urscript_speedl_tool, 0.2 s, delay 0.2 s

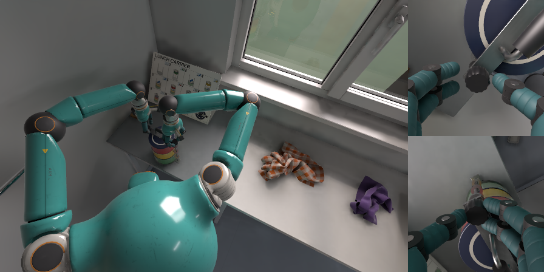R -104 788 470, 0 100 -1, -80 0 -60, 15, tips 0 -18 145, 12 16 149, -12 13 148. L -232 789 543, 0 100 0, 10 0 -99, 35, tips 0 27 146, 12 -25 147, -12 -26 146. Base. Camera 997, 3 85 53, 100 -4 0

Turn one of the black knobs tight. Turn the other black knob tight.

speedl(in_tool([0.000, 0.000, 0.000, 0.00, 0.00, 0.00]), a=5) # right
rq_move(254) # right
set_thumb([0.000, 0.000, 0.000]) # right
set_index([0.000, 0.000, 0.000]) # right
set_middle([0.000, 0.000, 0.000]) # right
speedl(in_tool([0.001, 0.006, 0.000, -0.04, 0.04, -0.01]), a=5) # left
rq_move(184) # left
set_thumb([0.000, 0.000, 0.000]) # left
set_index([0.000, 0.000, 0.000]) # left
set_middle([0.000, 0.000, 0.000]) # left
set_base([0.000, 0.000, 0.00])
